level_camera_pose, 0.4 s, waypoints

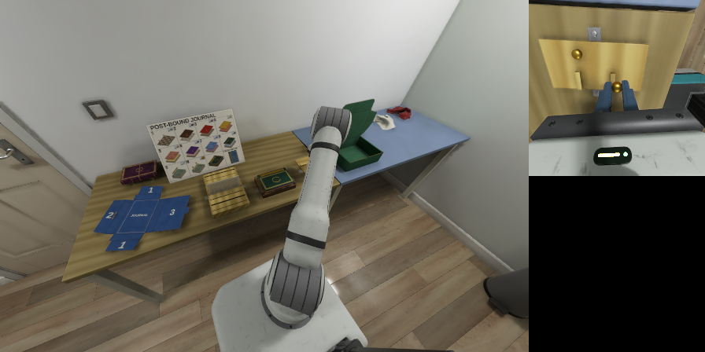R 282 690 734, 0 100 0, 50 0 -87, 16. Base. Camera 758, 0 73 69, 100 0 0
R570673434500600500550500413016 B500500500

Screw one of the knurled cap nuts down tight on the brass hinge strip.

R537663425500600500584500445000
